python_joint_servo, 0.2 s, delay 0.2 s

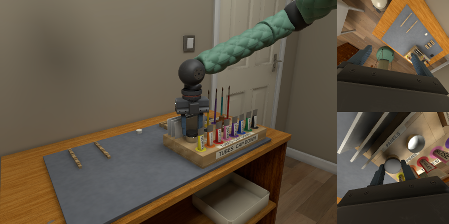R joints 57 67 -88 117 64 -71 111, 584 -370 97, -1 1 -100, -84 -54 0, 45. L joints 106 20 -90 82 -76 97 -117, 841 -36 624, 0 0 -100, 0 -100 0, 110. Torso joints 874. Camera 327 302 403, 44 -84 -31, -89 -45 -3
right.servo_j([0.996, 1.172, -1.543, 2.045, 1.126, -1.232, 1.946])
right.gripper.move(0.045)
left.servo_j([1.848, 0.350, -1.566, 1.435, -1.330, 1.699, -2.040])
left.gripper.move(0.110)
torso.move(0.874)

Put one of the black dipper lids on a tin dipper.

right.servo_j([0.982, 1.163, -1.548, 2.029, 1.113, -1.217, 1.946])
right.gripper.move(0.035)
